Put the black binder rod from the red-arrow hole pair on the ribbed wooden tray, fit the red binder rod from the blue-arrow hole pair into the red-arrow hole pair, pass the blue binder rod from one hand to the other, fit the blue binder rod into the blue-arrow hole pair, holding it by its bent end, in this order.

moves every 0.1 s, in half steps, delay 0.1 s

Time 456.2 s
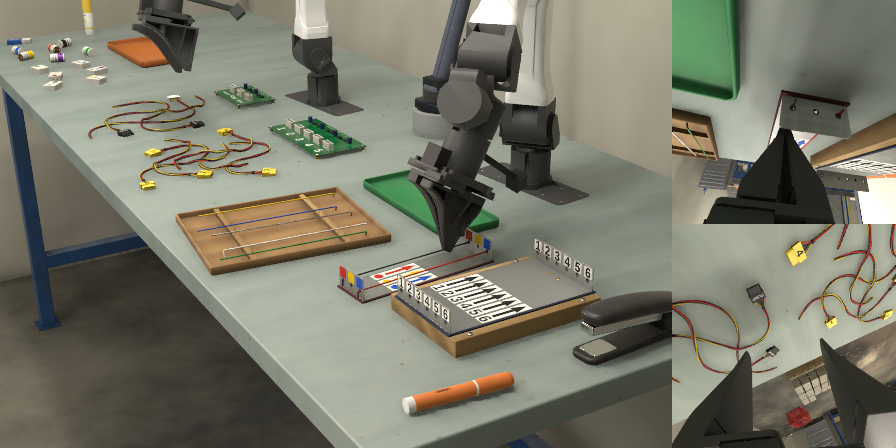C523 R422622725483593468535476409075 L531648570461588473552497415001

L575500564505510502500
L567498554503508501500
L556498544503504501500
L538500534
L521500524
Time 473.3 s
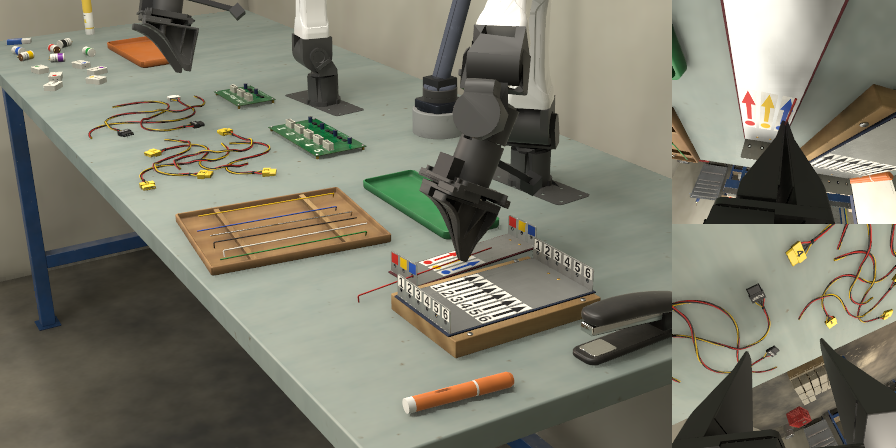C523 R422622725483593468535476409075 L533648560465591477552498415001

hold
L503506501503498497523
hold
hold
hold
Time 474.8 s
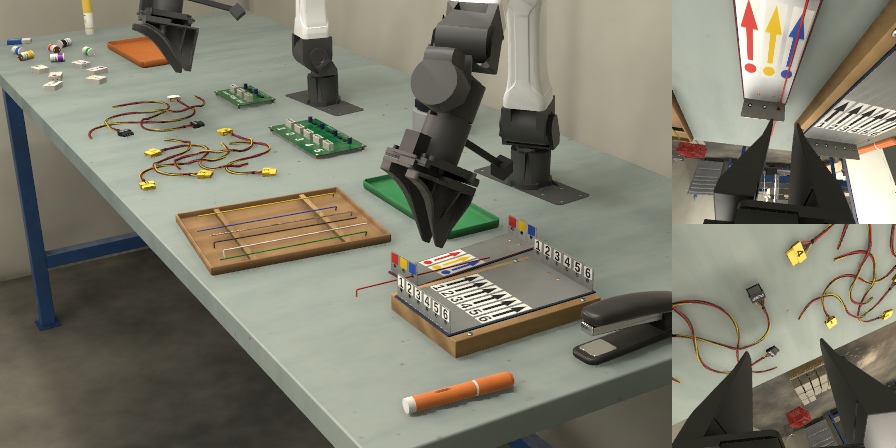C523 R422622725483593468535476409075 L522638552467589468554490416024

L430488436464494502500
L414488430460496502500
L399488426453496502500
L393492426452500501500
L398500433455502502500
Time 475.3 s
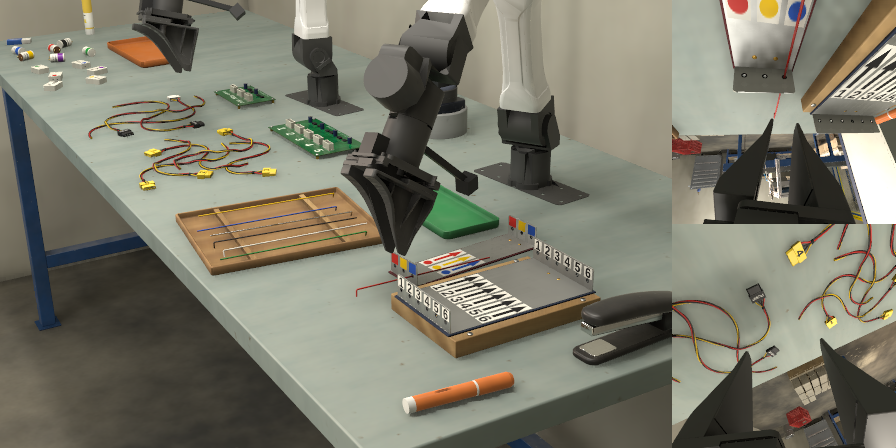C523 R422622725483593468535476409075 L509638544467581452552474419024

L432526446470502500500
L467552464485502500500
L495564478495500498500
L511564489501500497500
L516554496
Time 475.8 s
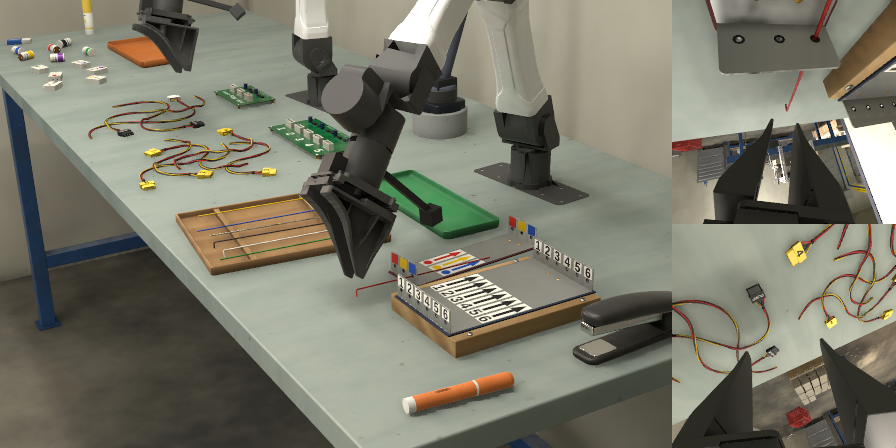C523 R422622725483593468535476409075 L498643538465575443550464421024

hold
hold
hold
hold
hold
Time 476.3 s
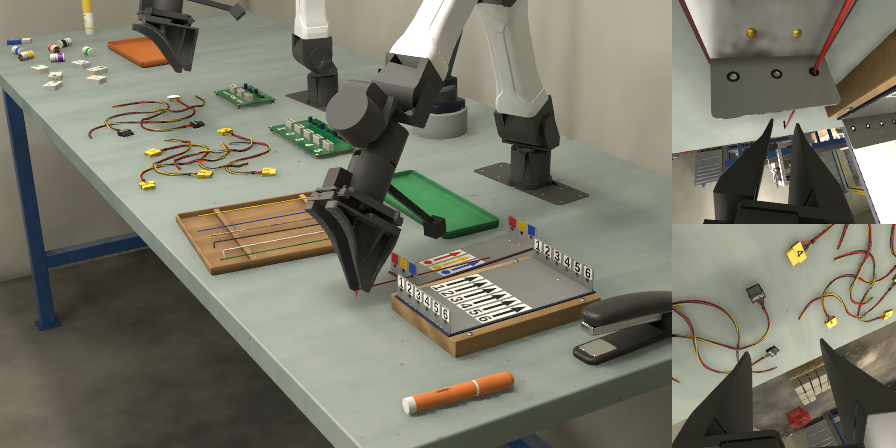C523 R422622725483593468535476409075 L500647538466575444551464422024

L504520500501502497476
hold
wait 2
L503520501
L488518497505498496500
L469514489507496495500
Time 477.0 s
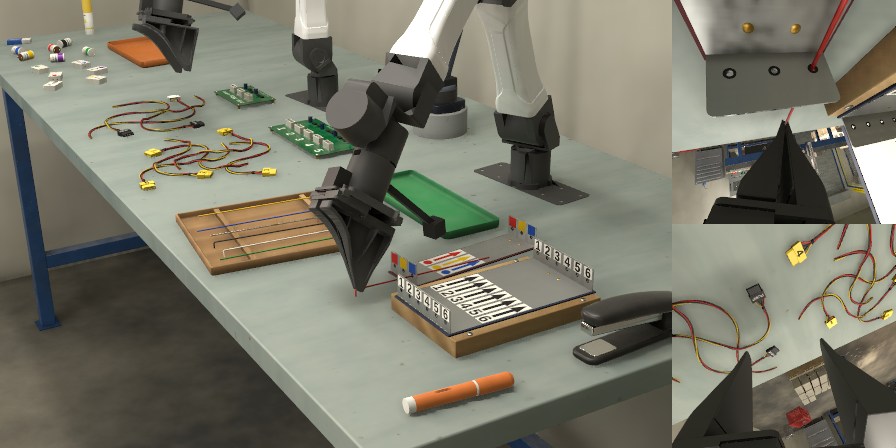C523 R422622725483593468535476409075 L499646538466575443551464422001

L449514476
L431512464
L424512465
L426516464507496495500
L431518466
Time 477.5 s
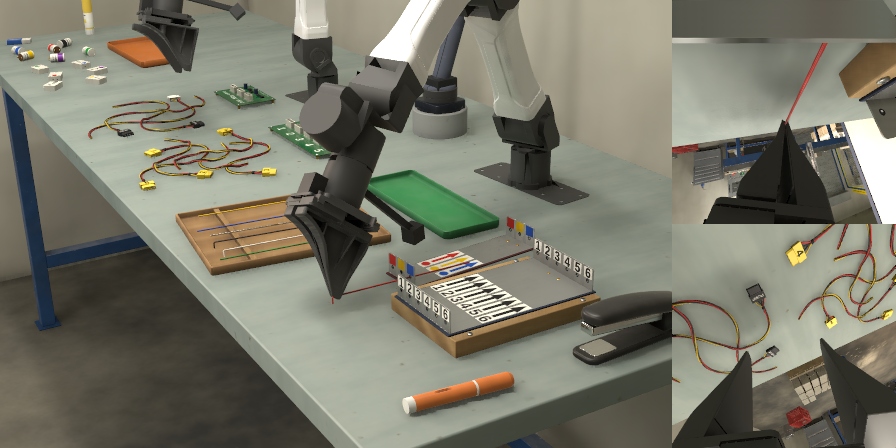C523 R422622725483593468535476409075 L490646532466575443551464422001

L436520466
L438520467508494492500
L438520467
L442516470505496496500
L450514475503496497500
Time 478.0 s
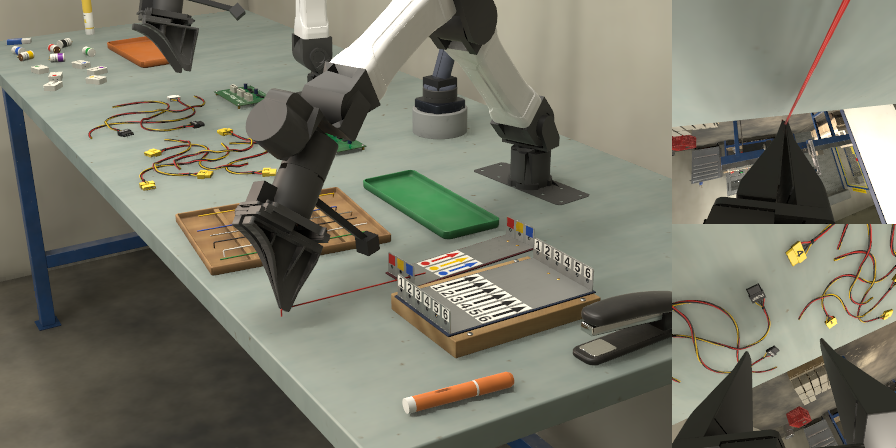C523 R422622725483593468535476409075 L475644522465574443552464422001

L471518488
L488522498
hold
hold
hold
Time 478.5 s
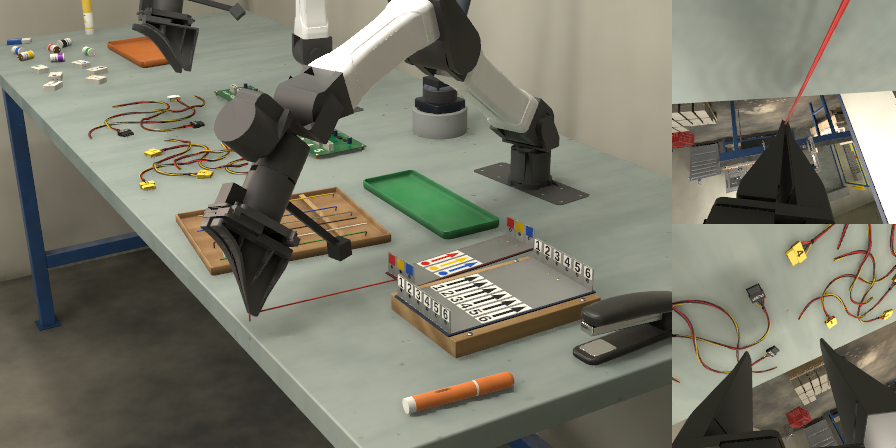C523 R422622725483593468535476409075 L468643518465573442553464423001

hold
L495492515510500509500
L490466524516502522500
L486456534522504527500
L482450540524506531500
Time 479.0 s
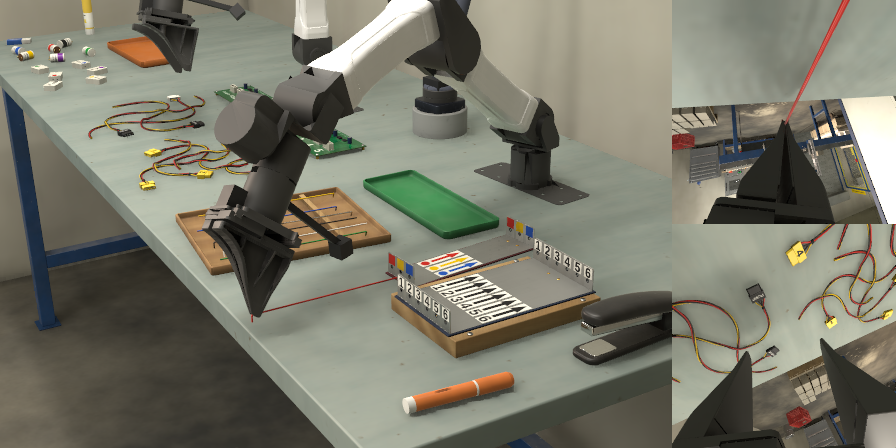C523 R422622725483593468535476409075 L468644519465575444553466422001

L483442537520504533500
L483440531516504532500
L486448523514502527500
L487456516509502522500
hold
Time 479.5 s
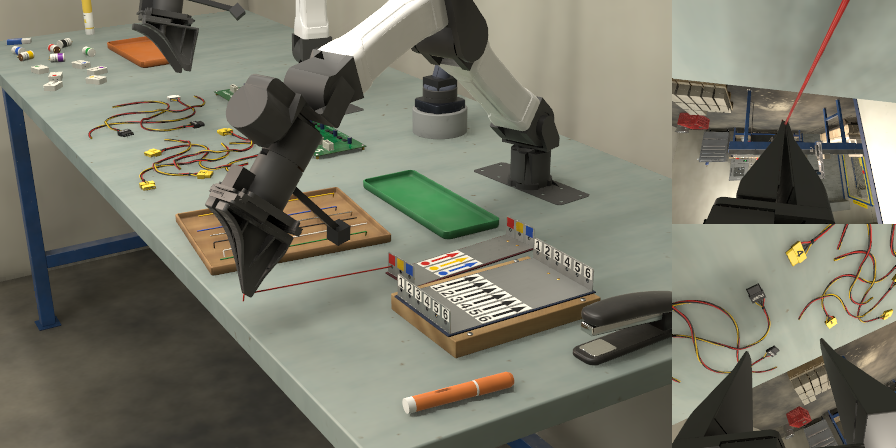C523 R422622725483593468535476409075 L466639525453575454554483418001

hold
L498468501
hold
hold
hold
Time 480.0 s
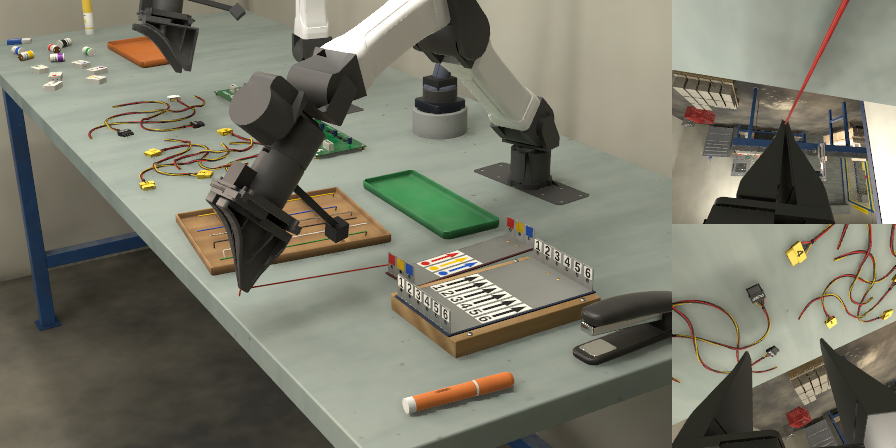C523 R422622725483593468535476409075 L465639526450575457554488417001

L508484508502498504500
L513502516507500497500
L514508518
L513508516507500495500
L511508517507500497500
L513510516507500497500
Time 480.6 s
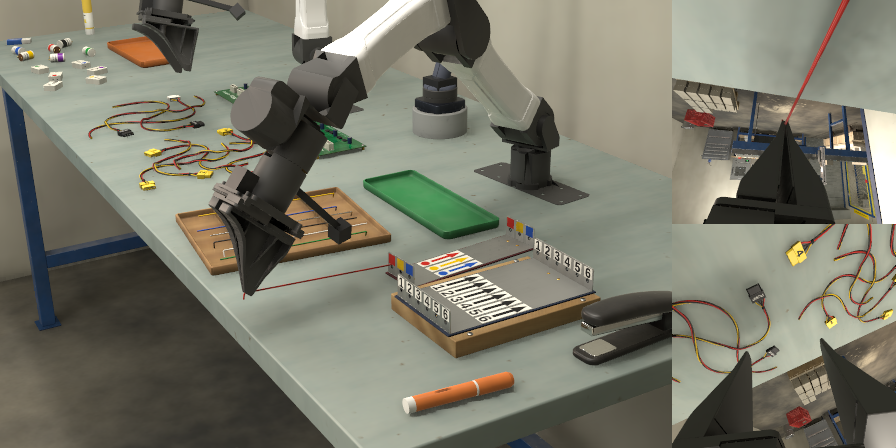C523 R422622725483593468535476409075 L466641527451577459554489416001

L513510514507498497500
L513514516
L513514516507498495500
L513514516
L512508512506500498500
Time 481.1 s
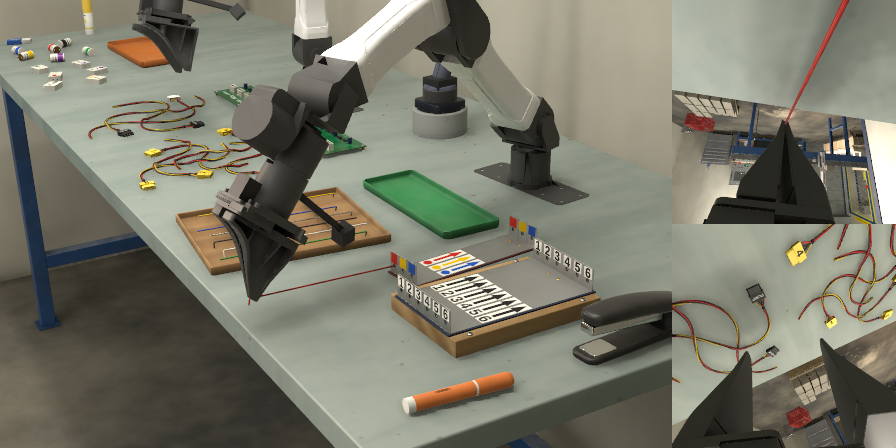C523 R422622725483593468535476409075 L467644529453579460553490416001

hold
hold
hold
L513484505495502504500
L525474507491504508500
L545472518
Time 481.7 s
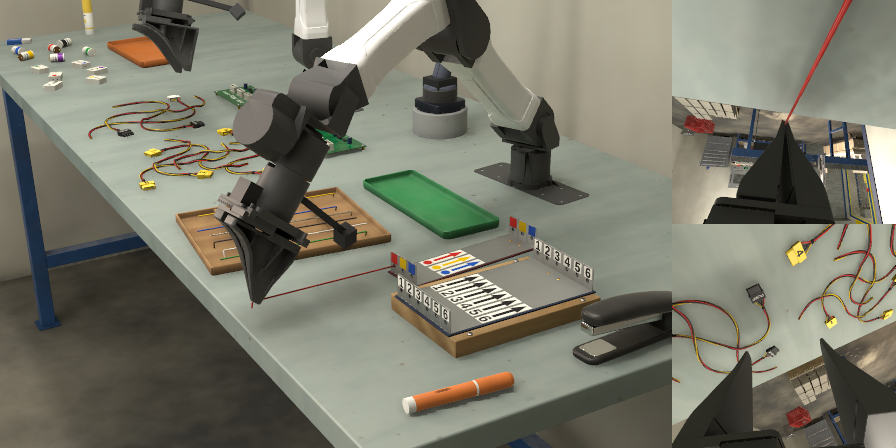C523 R422622725483593468535476409075 L468646530453579461553490416001

L558468523
L564466527
L565468531
L567472535491504508500
L568474536
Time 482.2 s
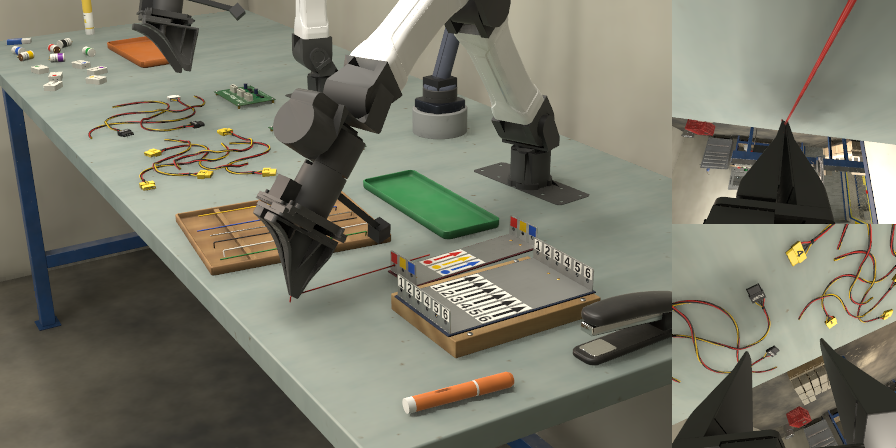C523 R422622725483593468535476409075 L481647537454580461553490416001

L568478538492504506500
L571482539493504505500
L569484540
L566486537493504505500
L557486532495504504500
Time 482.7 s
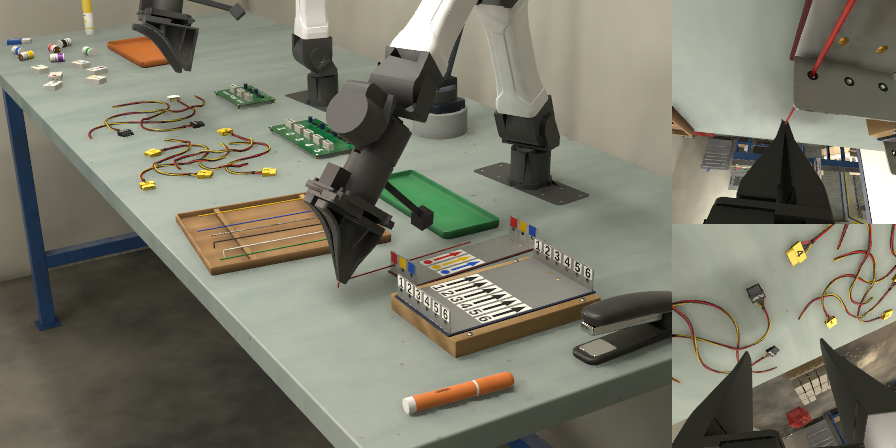C523 R422622725483593468535476409075 L496648547454580462553490416001

L546486526
L528486514
L513484505495504504500
hold
hold
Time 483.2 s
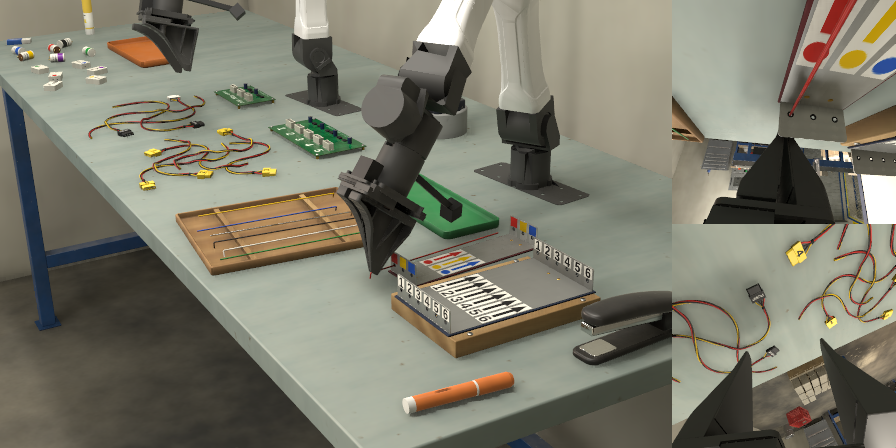C523 R422622725483593468535476409075 L505648553455581462553490416001

L498484496495502504519
hold
hold
hold
L499480498
L507454506500502500500
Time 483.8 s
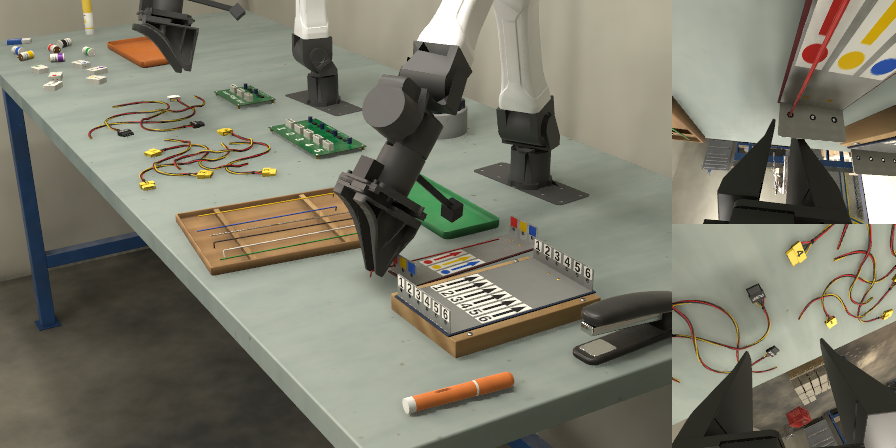C523 R422622725483593468535476409075 L505648553455581462553490416020

L518428516507504495500
L548418536518504486500
L575420549524506481500
L595442555527504478500
L602478561529504477500
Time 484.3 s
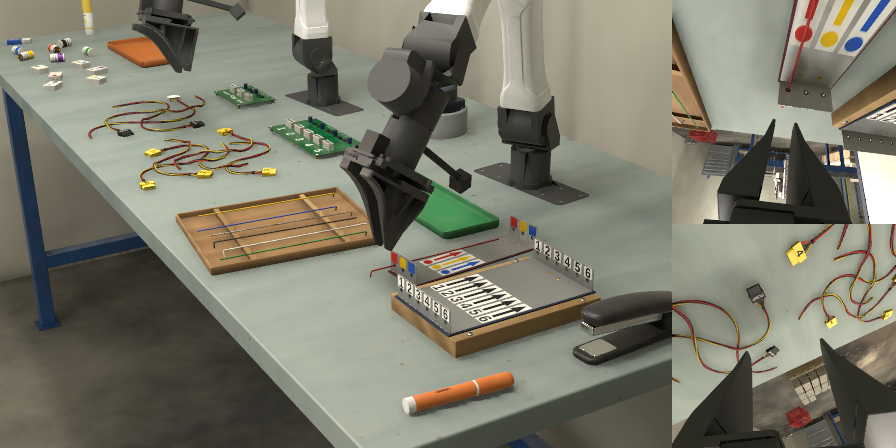C523 R422622725483593468535476409075 L509638555458584466552492415020

L578534551524504481500
L545574535519504488500
L525590528514504492500
L515588526511504495500
L508564514507502497500
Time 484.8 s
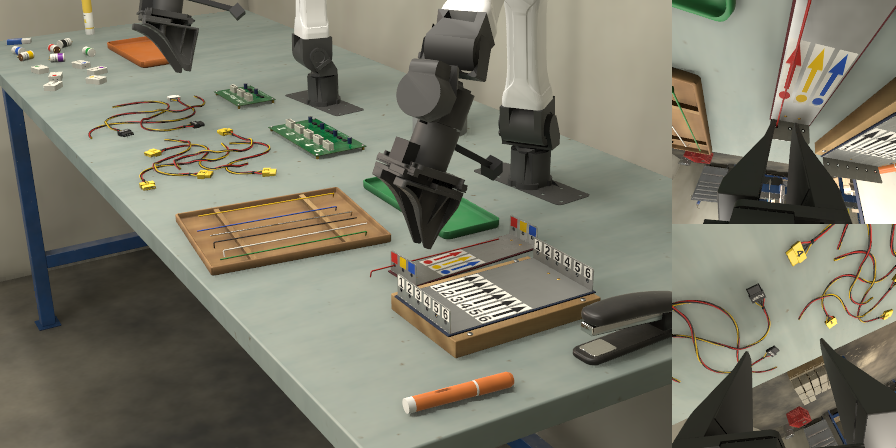C523 R422622725483593468535476409075 L521645562467592477552498415020

L502536504
hold
hold
L496514495499502503480
hold
hold
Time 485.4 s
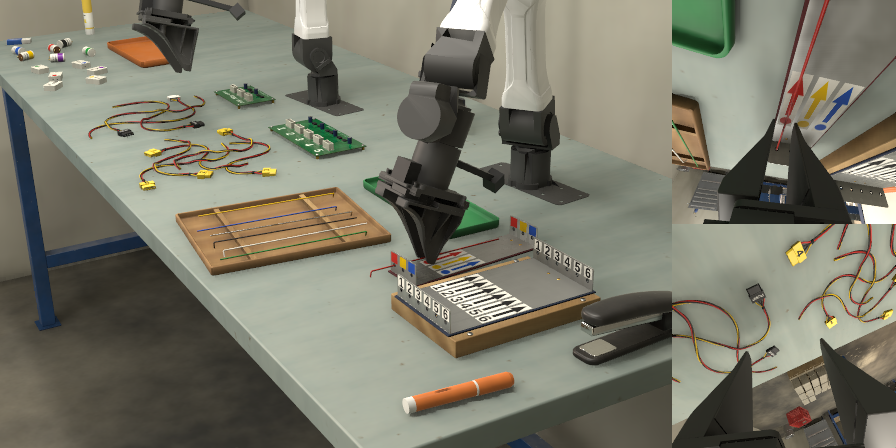C523 R422622725483593468535476409075 L522649564468593479552499415015

hold
L513516510505502496500
L534520523512500486500
L545512524512500482500
L546492517508500483500
L542480512505500485500
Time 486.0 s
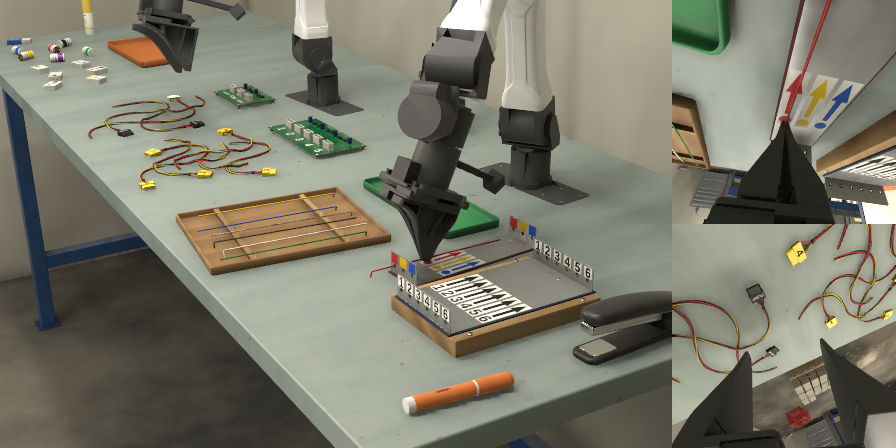C523 R422622725483593468535476409075 L522649564468593479552498414001

L541478511
L532478508
L521480504501500491500
hold
hold
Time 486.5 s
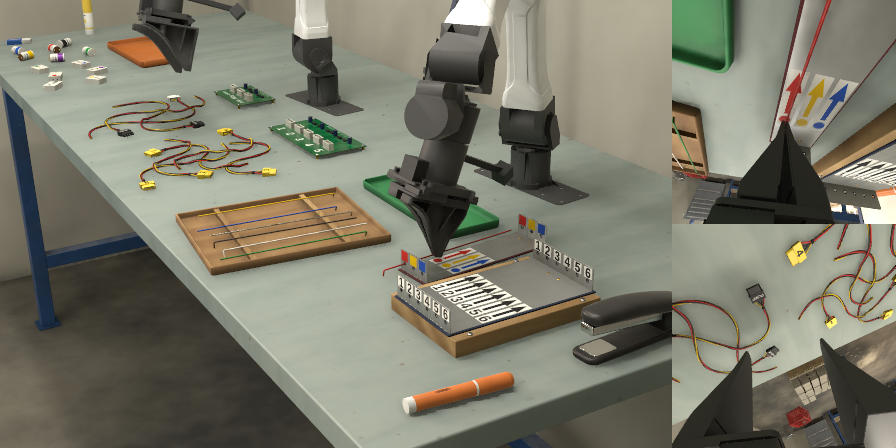C523 R422622725483593468535476409075 L527648565473595482552498415001

L509484496
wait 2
L510490498496502502500
L512494502495502504500
L518496506
L520498511
L515498509
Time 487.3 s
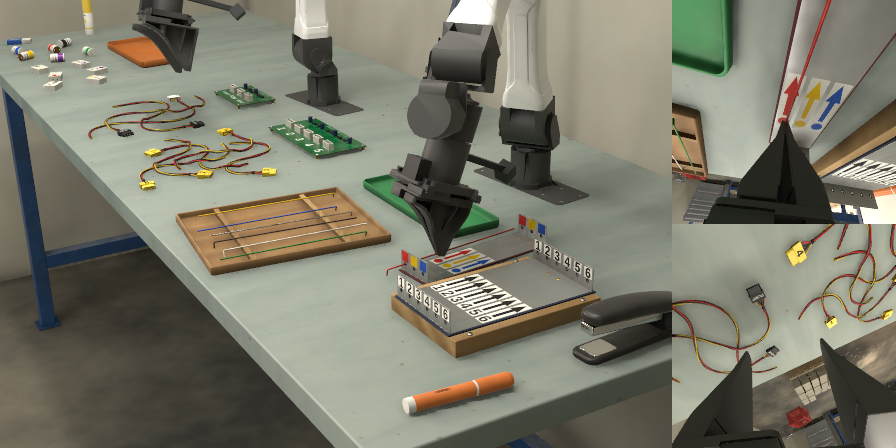C523 R422622725483593468535476409075 L528648566473595482552498415001

L510496504497502503500
L505496502
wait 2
L511498506499498498500
L517498510502494495500
L518500512502492495500
L520500511
L515498509499496498500
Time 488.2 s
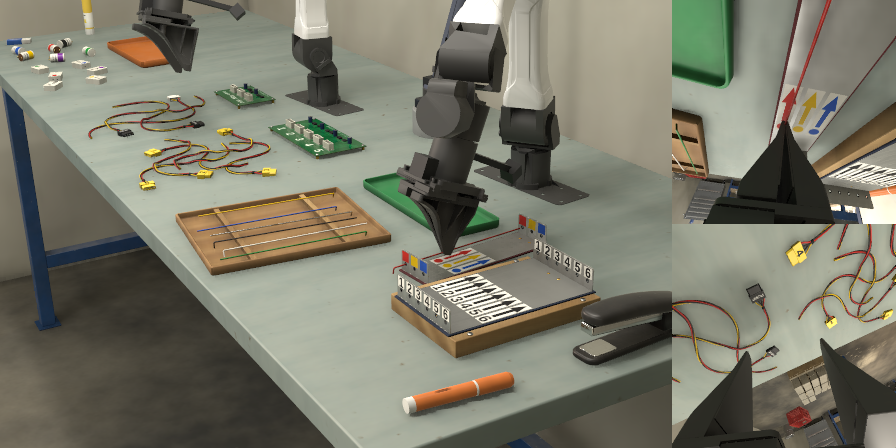C523 R422622725483593468535476409075 L530648567473594481552498415001

L511498506498500501500
L510498504497502503500
L510498504495502504500
L513498505
L514498507495502504500
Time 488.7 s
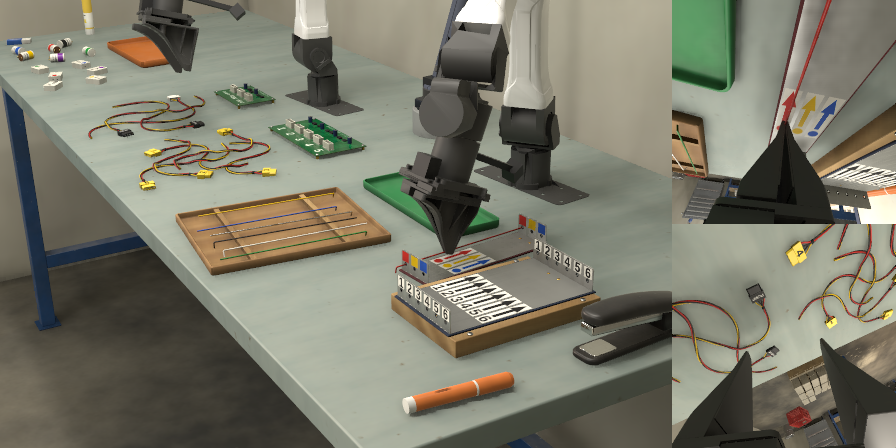C523 R422622725483593468535476409075 L531648568472594481553498415001

L514498507
L514498507
L514498507
L514498507
hold
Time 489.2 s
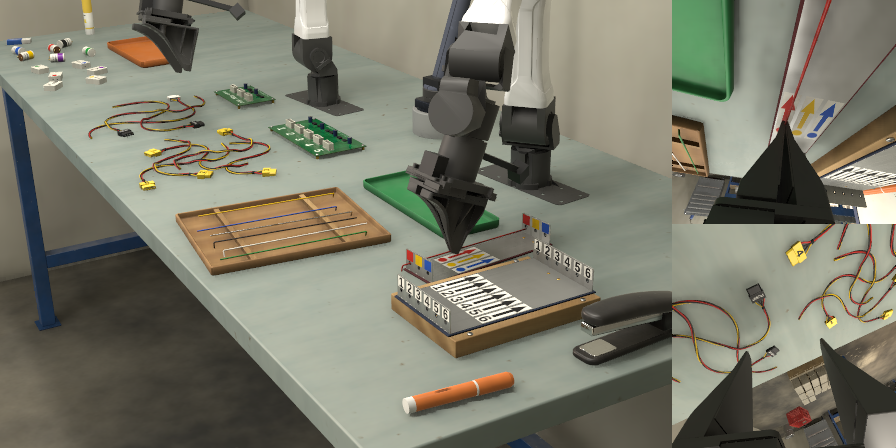C523 R422622725483593468535476409075 L533649569471594480553498415001

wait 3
L502500504501498497500
L501502502504496494500
L499502503505496491500
hold
L500502500507496491500
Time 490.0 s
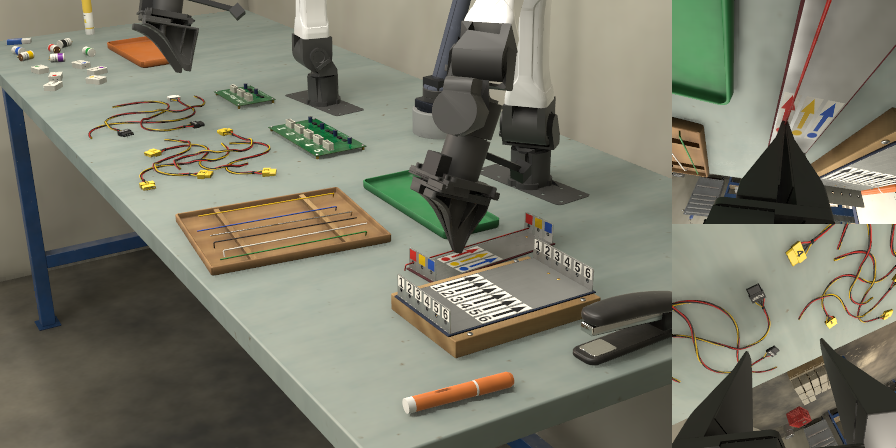C523 R422622725483593468535476409075 L533649569472594480553498415001

L500504500507496491500
L500504500
L500504500
L504500500501500497500
L504498500496502502500
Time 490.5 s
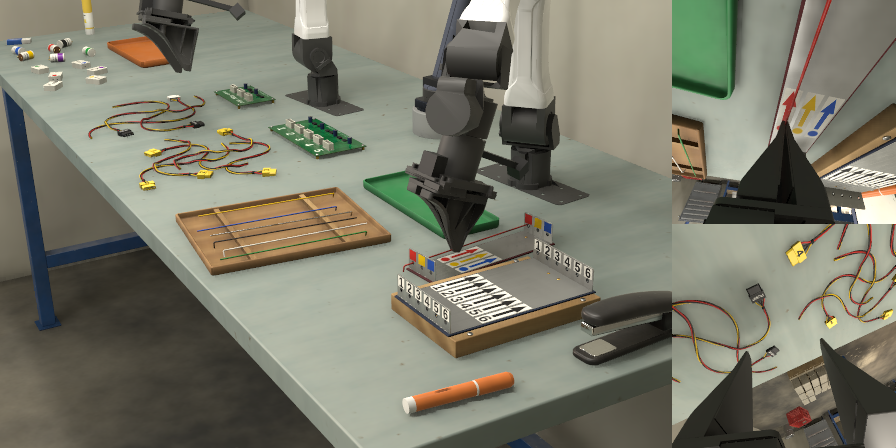C523 R422622725483593468535476409075 L533648569474595481553498415001

L507498501495502504500
L510498502
L512498508495502504500
L515498509
hold
L509498505497502503500
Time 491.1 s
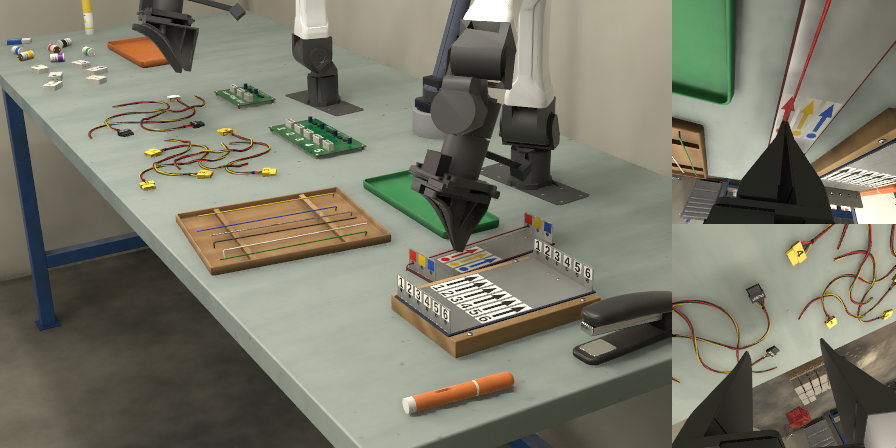C523 R422622725483593468535476409075 L534648570473594480553497416001

hold
hold
L505500502
L509502505
L514502507
L517502510498502501500
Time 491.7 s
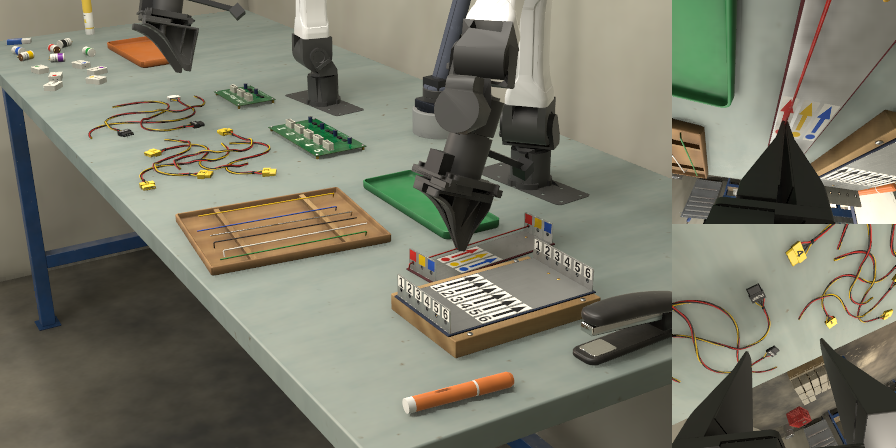C523 R422622725483593468535476409075 L535648570473594479553497416001

L515502509
hold
hold
hold
L504502505501502502511
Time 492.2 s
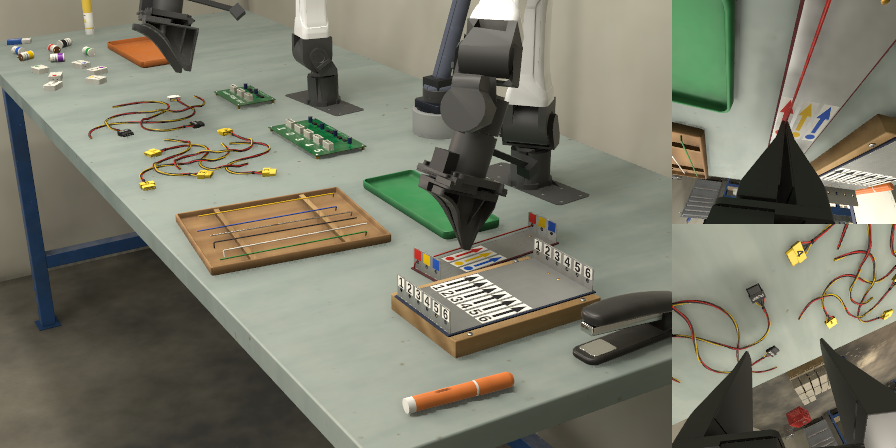C523 R422622725483593468535476409075 L536648570473594479553496416001

hold
hold
hold
L505482507500502500500
L510448513504500498500
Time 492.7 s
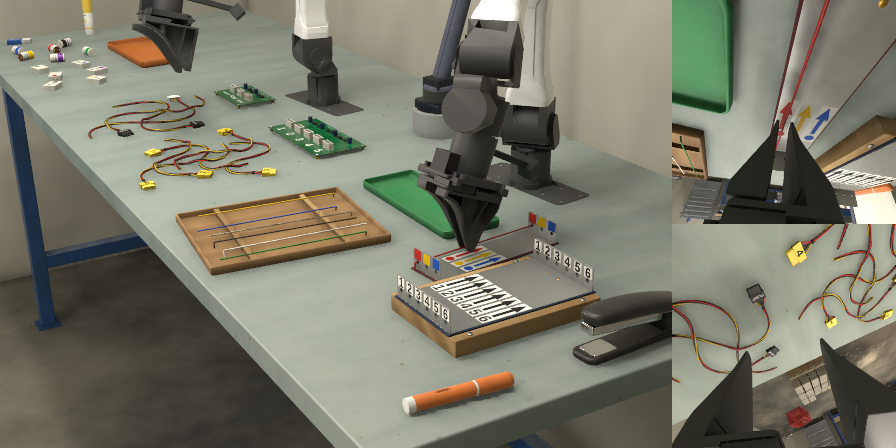C523 R422622725483593468535476409075 L537648571473594479554497416012

L507432512508498492500
L496434502510496487500
L485450491511496480500
L481478495517494473500
L476502499526492465500
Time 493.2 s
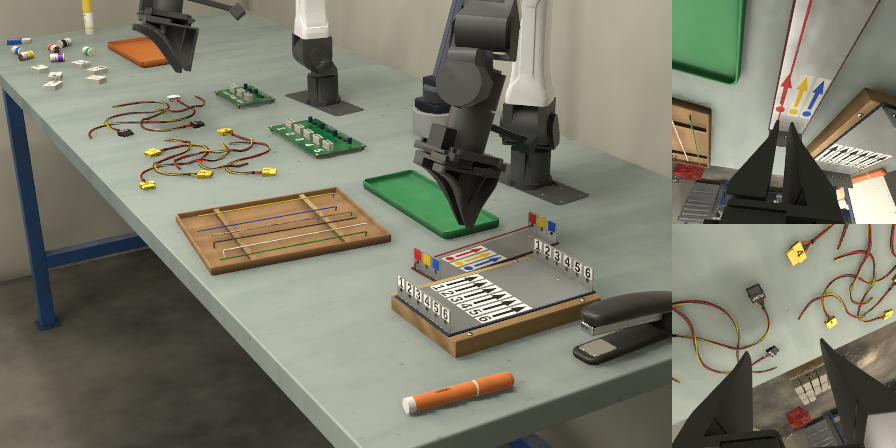C523 R422622725483593468535476409075 L535639569476595480553496416012

L466508491532492458500
L453500476531494456500
L442494466527496456500
L444494465524496459500
L450502474522496465500
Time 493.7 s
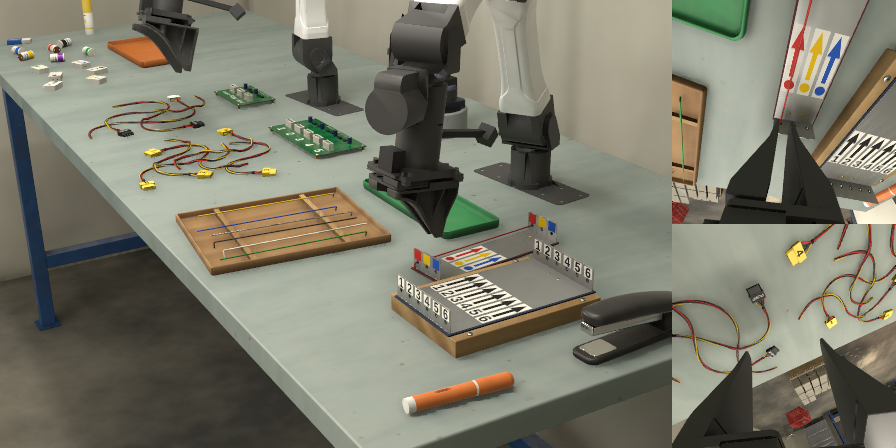C523 R422622725483593468535476409075 L523639562495600494553498415012

L464516483517496473500
L479534492511498480500
L494538501
L499532503505498491500
hold
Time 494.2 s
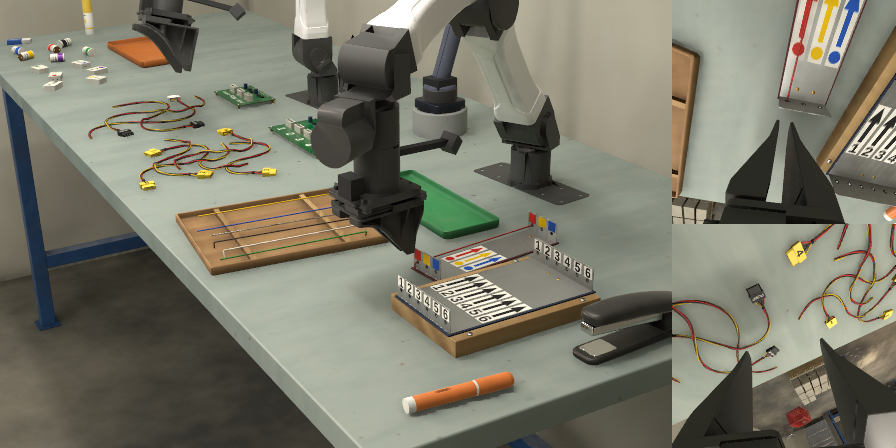C523 R422622725483593468535476409075 L516642557506600501552498415012

hold
hold
L496524495497498499488
L495534493496498500500
L502528488493500503500
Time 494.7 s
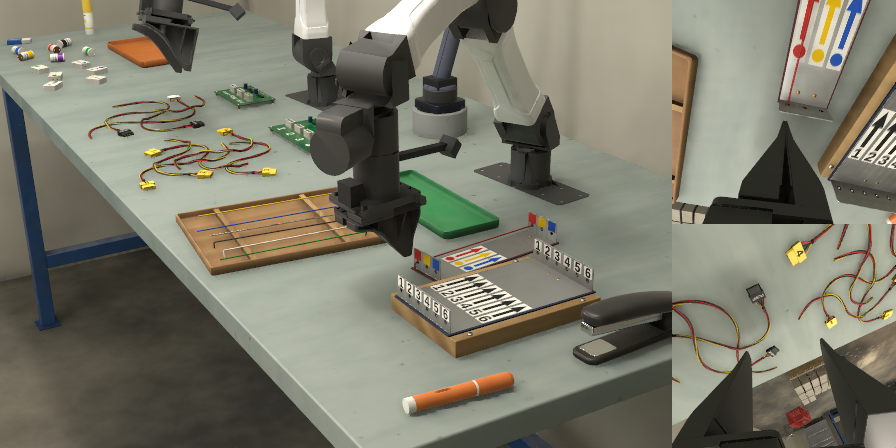C523 R422622725483593468535476409075 L516643557506600501553498415000

L513516490491502504500
L523504497
L525492502493502503500
L519480498
L512476493
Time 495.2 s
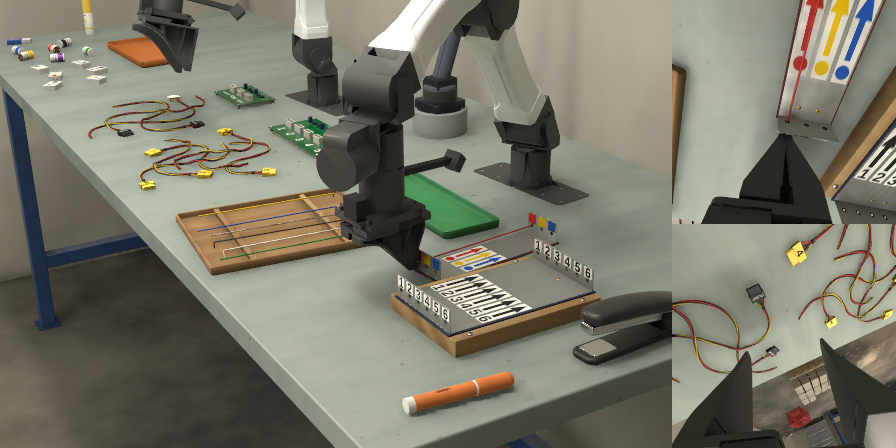C523 R422622725483593468535476409075 L518648559506600501553498415000

hold
hold
hold
R500498465493508505460 L495468498501502497500
R503496429488514507460 L485450500505502496500
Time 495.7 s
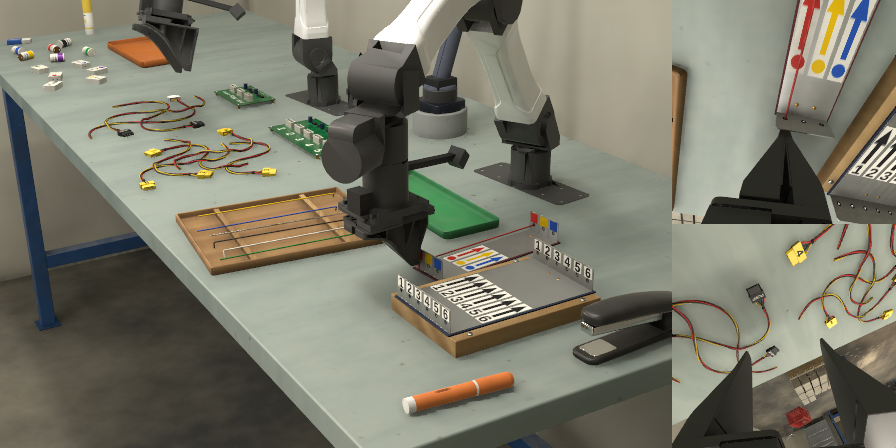C523 R422622725483593468535476410075 L519647558505600500553497415000

R511506387485516506460 L473436503503506501500
R520516357483516505464 L467438505497512508500
R523518345480516504500 L471454519497518512500
R524520346479518502500 L474458526494522516500
R518518362481518502500 L473456529490524522500
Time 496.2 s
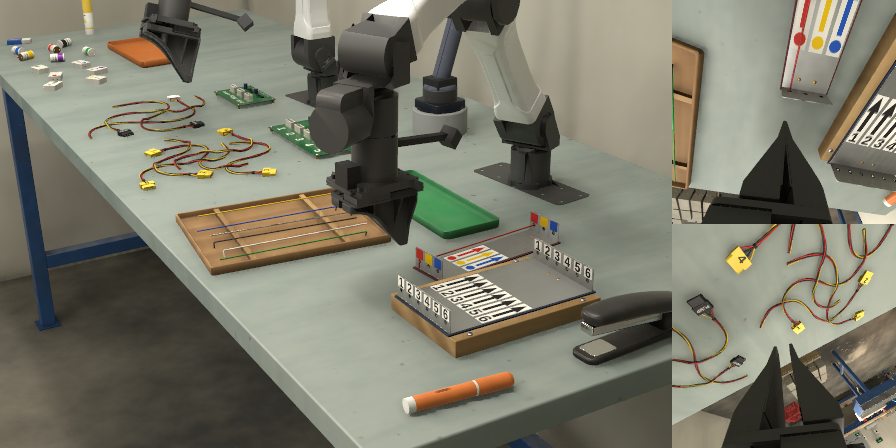C523 R427623705480590461534469411013 L514639558502600498549497413000

R511514382484518503500 L471458530486526523500
R506506397484516504500 L470470532484528524500
R504500401484514504500 L468482537486530523500
R510500385483512505500 L467488551487534525500
R518502364481510506500 L466486564486540528500
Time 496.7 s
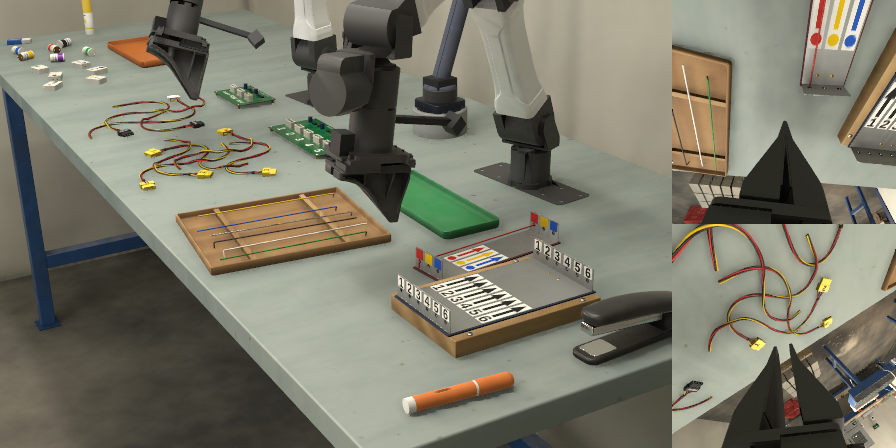C523 R432625685478586455530461413013 L511634565492599493537496407000

R523502345477510508500 L464480574485544530500
R527502334475510506500 L462476579483546531500
R526502330475512506500 L463478572483542531500
R523502329474512505500 L468484563486538528500
R525500329476514504500 L476488551490530522500
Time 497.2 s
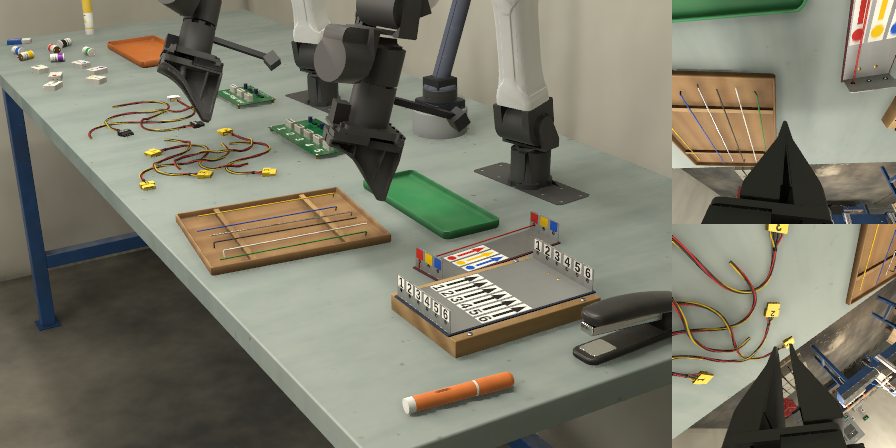C523 R441628660477582447530454416013 L508632580477597490515493401000

R528502330476512504500 L483492542492524517500
R533506332476512504500 L486492528
R536510335477512503500 L489494515495512509500
R535514337477512503500
R533516338477510503500 L493494503
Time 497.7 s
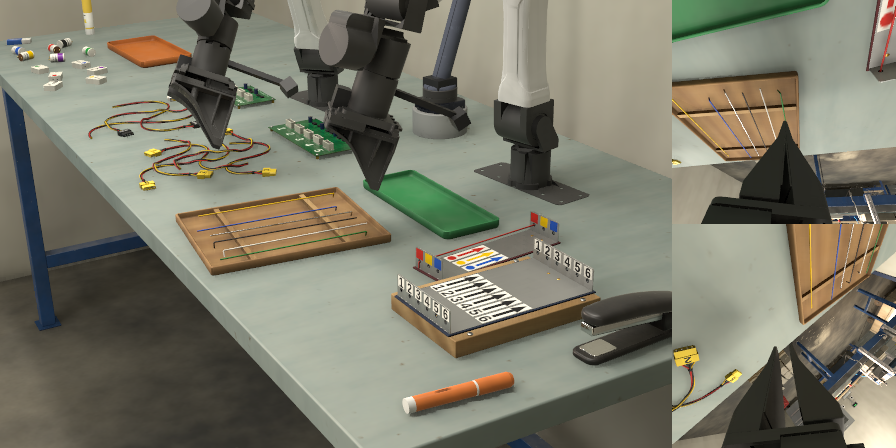C523 R448629631475575438528445422013 L506632586470595490505491401000

R530524350479510502500
R526536367481508502500
R524552392486508502500
R521562415487506501500
R517564438
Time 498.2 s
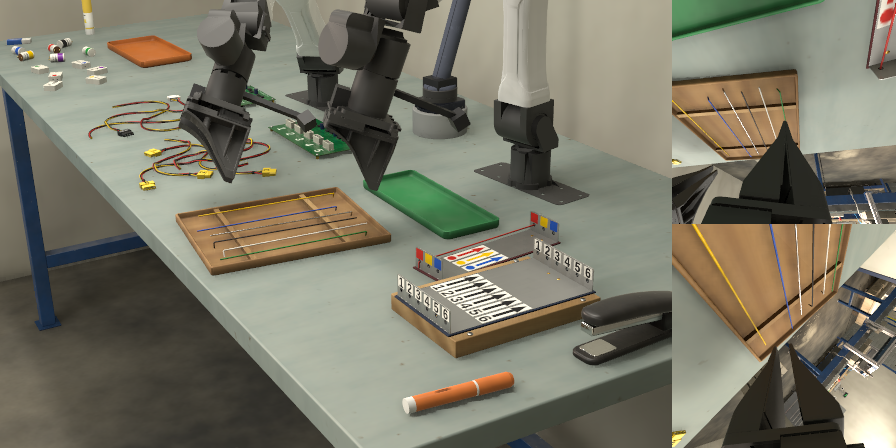C523 R455634607473567431527437427013 L506632586470595489505490401000

R513556453
R507534465
hold
hold
R500494478
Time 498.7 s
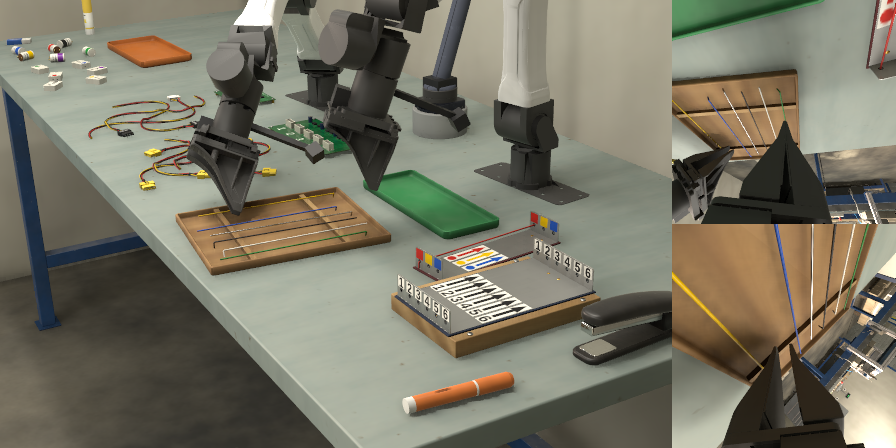C523 R457643602472567431526437427013 L506632586470595489505490401000

hold
R502502484496502502500
hold
hold
R509510481496502500500
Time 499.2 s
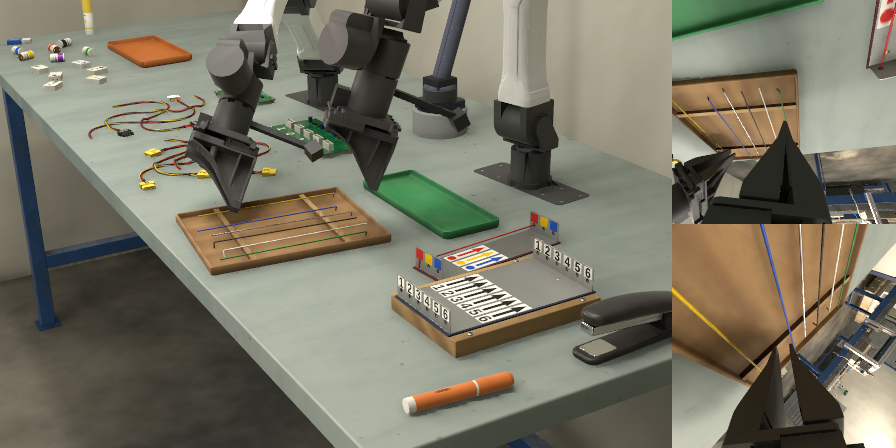C523 R457641601472566430527435428013 L506632586470595489505490401000

R514516477496502495500
R521522472494502496500
R523524468494502496500
R522528471
R518530471
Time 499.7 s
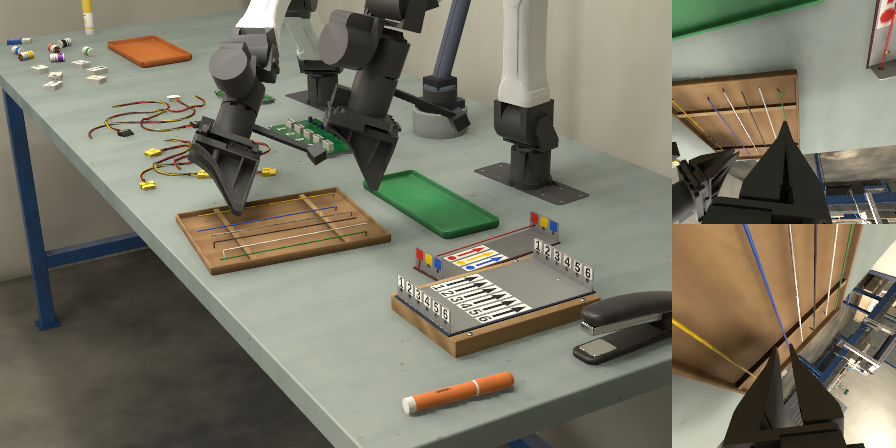C523 R459643599472565429525434429013 L506632586470595489505490401000

R514530472
R509530475
hold
hold
hold
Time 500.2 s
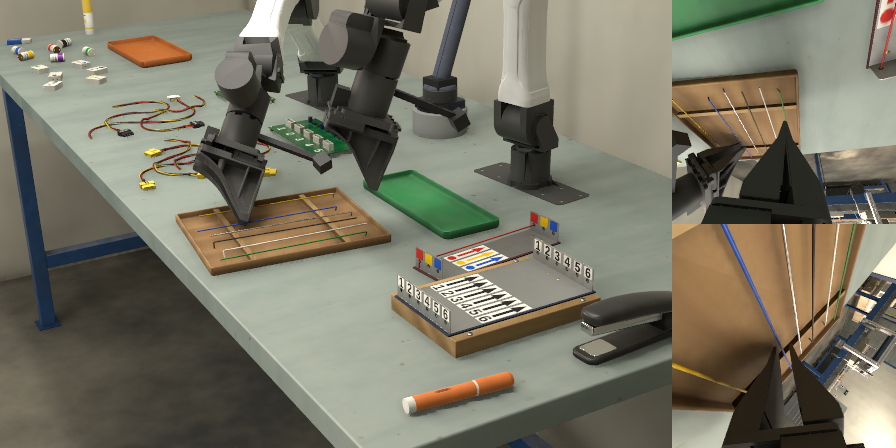C523 R460645596473564428525433430013 L506632586470595489505490401000

hold
hold
hold
hold
hold
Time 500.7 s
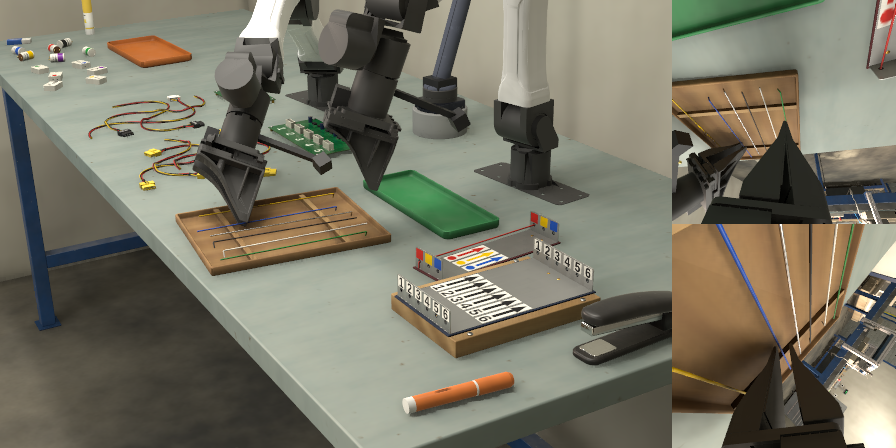C523 R460645596473564428525432431013 L506632586470595489505490401000

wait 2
R507540497504502498500
R508554503506502499500
R507558506
hold
R508558508
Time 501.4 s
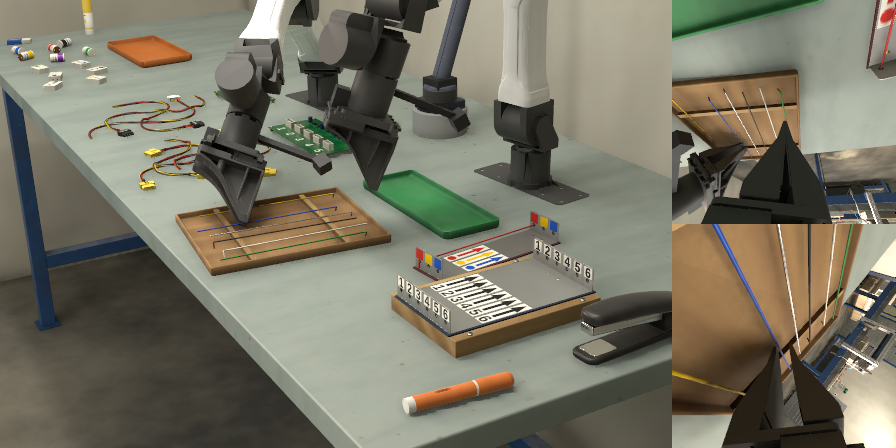C523 R460645595472563428524432431013 L506632586470595489505490401000

hold
hold
R509558511510500498487 L495494504498504505526
hold
hold
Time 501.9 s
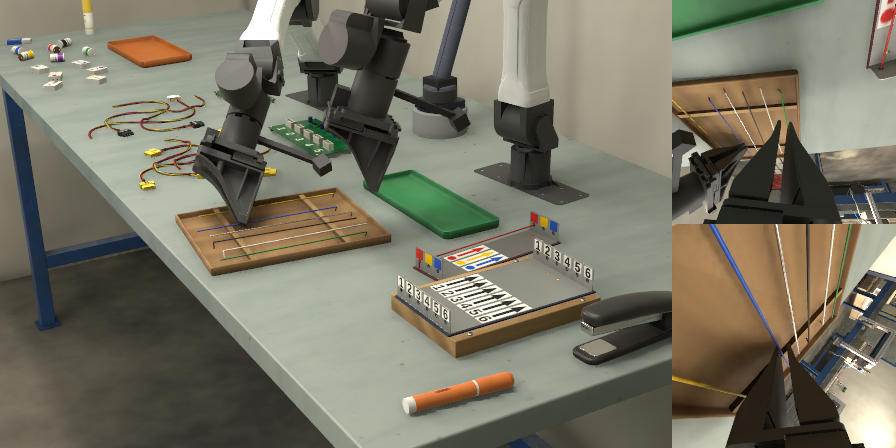C523 R460645595472563427525431432002 L506632586470595489505490401019

hold
R509552511 L494494507498506505500
R510522509506500499500 L484490520495514513500
R512484508504498500500 L474486535490526522500
R510446504501496502500 L466482558486538528500
R513414505499494503500 L460478574484546533500
